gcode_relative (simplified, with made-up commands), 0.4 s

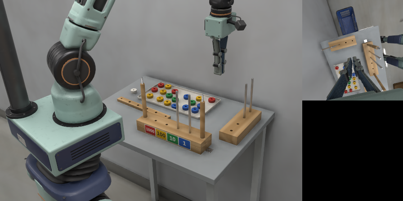R 517 -91 254, -1 0 -100, -98 -18 1, 6. Base. Camera -379 -819 781, 55 68 -49, 75 -66 -7

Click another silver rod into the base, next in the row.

G91 G1 X73.1 Y-38.5 Z-12.9 A0.2 B0.0 C0.0 S26.1
